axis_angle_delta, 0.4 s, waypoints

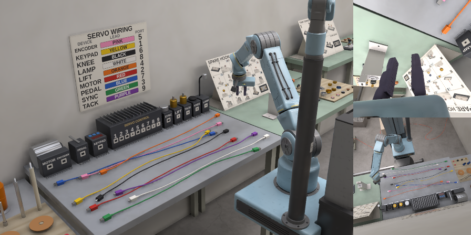R 606 -294 980, 16 -20 -97, 78 63 0, 25. Base. Camera -616 1146 1705, 70 -59 -41, -66 -75 -3

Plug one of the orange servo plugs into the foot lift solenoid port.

position: 13.0 3.3 -7.9; rotation: -0.26 -0.13 -0.96 29.2
base: 0.0 0.0 0.0
